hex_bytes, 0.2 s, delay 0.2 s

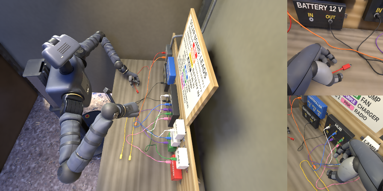R -43 754 404, -10 97 23, 91 0 41, 24, tips 15 20 125, 15 74 125, 7 43 74, -10 40 66, -21 39 60. L -24 1071 829, 18 76 -63, -96 -1 -29, 18, tips 15 -24 125, 15 -70 126, 6 -44 74, -10 -40 66, -21 -39 60. Base. Camera 1116, 4 83 56, 100 -5 0

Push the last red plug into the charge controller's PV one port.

800800800800800800C1780080080080080080080080080080080080080080080085B7E68BA8557F979CE857F680480A7FB7F180A80180F8068027FF8097FC7F37FF800800800
